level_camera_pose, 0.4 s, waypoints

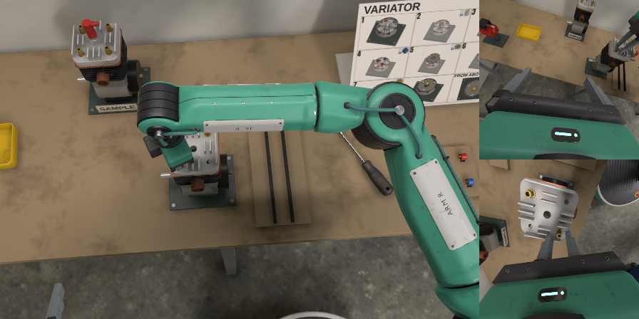R -135 860 342, 0 100 0, 44 0 -90, 26. L -354 751 54, -16 64 76, 98 1 20, 110. Base. Camera 1113, -1 93 37, 100 1 0
R466715336500600500544500410026 L411688264484564576598501520110 B500500500

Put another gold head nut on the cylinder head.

R467709350500600499579500438026 L412688263
